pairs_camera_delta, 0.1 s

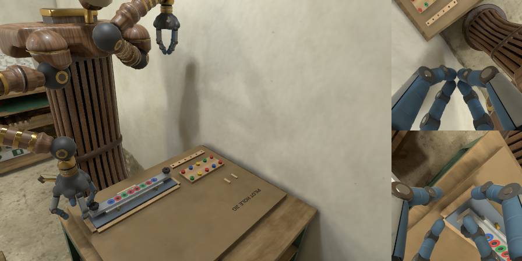R -465 311 995, -4 89 46, 70 -31 64, 57, tips 0 -47 179, 47 0 179, 0 30 173, -46 0 179. L -150 -415 1308, -4 88 46, -57 36 -74, 10, tips 0 14 179, 14 0 178, 0 -15 179, -14 0 178. Base. Camera 867, 4 -89 -46

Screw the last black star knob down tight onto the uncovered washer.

R: position x=+17 y=-3 z=+13 rotation rx=+0.0 ry=-0.7 rz=+0.1 grip=+19 thumb thumb_x=+0 thumb_y=+0 thumb_z=+0 index index_x=-1 index_y=+0 index_z=+0 middle middle_x=+9 middle_y=+21 middle_z=+7 ring ring_x=+0 ring_y=+0 ring_z=+0 | L: position x=+2 y=+0 z=+0 rotation rx=+0.0 ry=+0.0 rz=+0.1 grip=-1 index index_x=+0 index_y=+0 index_z=+0 middle middle_x=+0 middle_y=+0 middle_z=+0 ring ring_x=+0 ring_y=+0 ring_z=+0 | base forward=+0 left=+0 turn_left=+0.0
